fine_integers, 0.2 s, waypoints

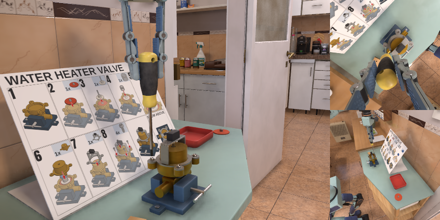R 509 256 1113, 0 0 -100, -66 -76 0, 33. Base. Camera 239 718 1157, 44 -87 -23, -90 -44 -3
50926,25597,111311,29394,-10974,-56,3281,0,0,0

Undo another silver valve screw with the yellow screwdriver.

50813,25426,111299,25680,-18024,-7,2344,-13,5,0
